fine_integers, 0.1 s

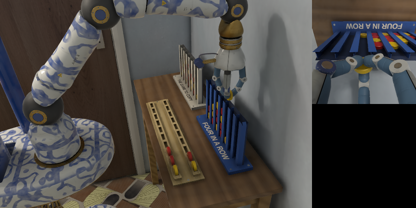R 602 -66 982, 0 0 -100, 50 87 0, 6, tips 0 -10 145, 8 2 144, -13 8 146. Base. Camera 287 -728 1425, 12 83 -54, 98 -20 -9
60220,-6585,98247,8100,30342,-39,636,0,-1003,14477,766,248,14379,-1340,769,14622,0,0,0

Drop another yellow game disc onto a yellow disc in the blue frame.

60636,-6598,96703,8087,30263,-23,0,0,-660,14313,285,241,14145,-467,244,14140,15,1,1
